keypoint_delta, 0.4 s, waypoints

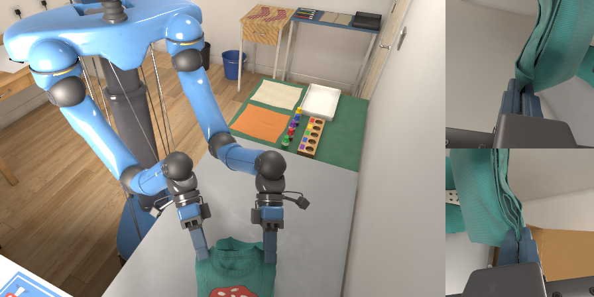R -44 669 343, 30 60 -74, -1 -77 -63, 6. L 117 672 337, -3 64 -77, 0 77 64, 6. Base. Camera 958, 0 68 73, 100 -1 0

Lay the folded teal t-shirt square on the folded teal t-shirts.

R530517481475491483472499491 L527517450475490495471499504
